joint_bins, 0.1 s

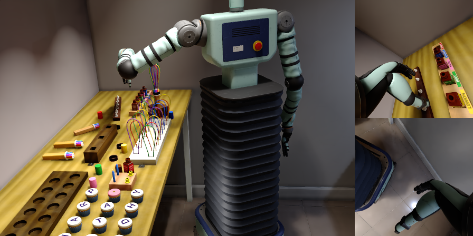R joints -11 13 0 46 34 -51 17, 56 -335 555, -67 24 -70, 64 -27 -72, 81, tips 13 -10 103, 18 89 104, 3 90 105. L joints 8 63 -10 100 68 -67 41, 456 444 973, 0 0 -100, -100 -6 0, 64, tips 13 -1 104, 18 -77 105, 3 -77 105. Torso joints 369. Base. Camera -1622 820 1588, 89 -28 -37, -32 -94 -6

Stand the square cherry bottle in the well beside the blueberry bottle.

128 128 128 128 128 128 128 255 128 128 128 128 128 128 128 128 128 128 128 128 128 128 128 128 199 128 128 128 128 128 128 128 128 128 128 128 128 128
